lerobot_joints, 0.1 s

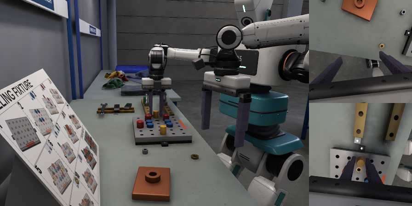R joints 96 48 -95 112 -86 88 -8, 423 -199 51, 0 0 -100, -95 31 0, 35. L joints 128 50 -124 103 -67 82 -136, 451 272 128, 0 0 -100, 0 -100 0, 128. Torso joints 333. Base. Camera 895 758 372, -42 -87 -25, -90 43 2
{"right_j1.pos": 96.1, "right_j2.pos": 48.1, "right_j3.pos": -95.3, "right_j4.pos": 111.7, "right_j5.pos": -86.4, "right_j6.pos": 87.8, "right_j7.pos": -8.5, "right_grip.pos": 27, "left_j1.pos": 128.4, "left_j2.pos": 49.6, "left_j3.pos": -124.4, "left_j4.pos": 102.8, "left_j5.pos": -67.3, "left_j6.pos": 81.9, "left_j7.pos": -135.8, "left_grip.pos": 100, "t1.pos": 333.5, "forward.pos": 0.0, "left.pos": 0.0, "turn_left.pos": 0.0}

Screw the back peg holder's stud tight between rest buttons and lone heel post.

{"right_j1.pos": 96.6, "right_j2.pos": 48.1, "right_j3.pos": -95.0, "right_j4.pos": 111.7, "right_j5.pos": -85.8, "right_j6.pos": 88.3, "right_j7.pos": -8.5, "right_grip.pos": 27, "left_j1.pos": 128.4, "left_j2.pos": 49.6, "left_j3.pos": -124.4, "left_j4.pos": 102.8, "left_j5.pos": -67.3, "left_j6.pos": 81.9, "left_j7.pos": -135.8, "left_grip.pos": 100, "t1.pos": 333.6, "forward.pos": -0.2, "left.pos": 0.0, "turn_left.pos": 0.0}
